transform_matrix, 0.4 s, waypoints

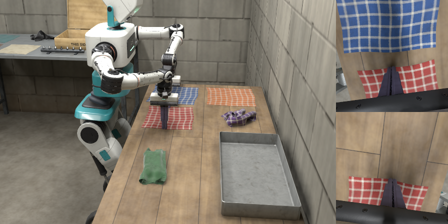R 357 -293 14, 0 0 -100, -100 -2 0, 1. L 345 -37 14, 0 0 -100, 100 2 0, 1. Base. Camera 582 -2033 876, -11 91 -41, 99 12 0
right matrix: 0.017 -1.000 0.002 0.357 -1.000 -0.017 0.001 -0.293 0.000 -0.002 -1.000 0.014; gripper: 0.001
left matrix: -0.019 1.000 0.000 0.345 1.000 0.019 0.000 -0.037 0.000 0.000 -1.000 0.014; gripper: 0.001
base: 0.000 0.000 0.000

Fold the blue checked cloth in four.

right matrix: 0.019 -1.000 -0.001 0.357 -1.000 -0.019 0.003 -0.294 -0.003 0.001 -1.000 0.016; gripper: 0.000
left matrix: -0.008 1.000 0.001 0.345 1.000 0.008 -0.006 -0.036 -0.006 0.001 -1.000 0.016; gripper: 0.000
